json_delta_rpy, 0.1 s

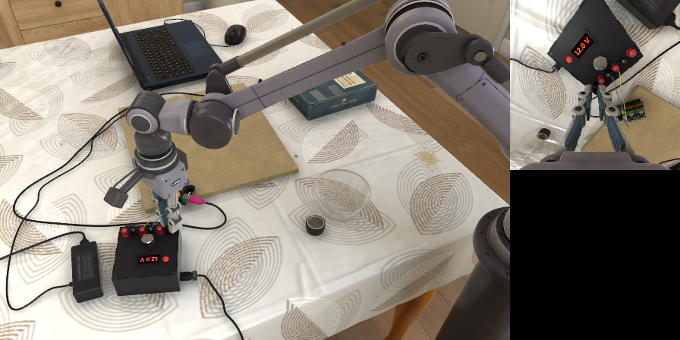R 580 107 80, -1 0 -100, 94 -35 -1, 9. Camera 242 555 715, 26 -68 -69, -93 -36 -1

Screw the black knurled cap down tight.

{"arm": {"position": {"x": -1.4, "y": 0.5, "z": 0.0}, "rotation": {"roll": 0.1, "pitch": -0.2, "yaw": -12.3}, "grip": 0.05}}
